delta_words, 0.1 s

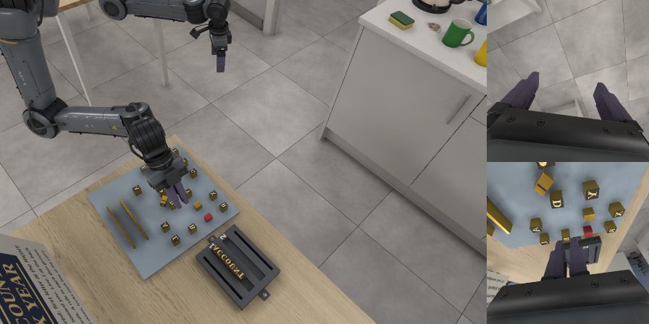R -108 836 477, 34 87 -35, 75 -3 66, 11. L -33 857 1102, 0 100 0, -23 0 97, 94. Base. Camera 932, 6 80 59, 100 -7 0

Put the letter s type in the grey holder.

R left 23 down 3 away 17 tipaway 2 cw 1 tipleft 3 open 33 L left 1 B500500500
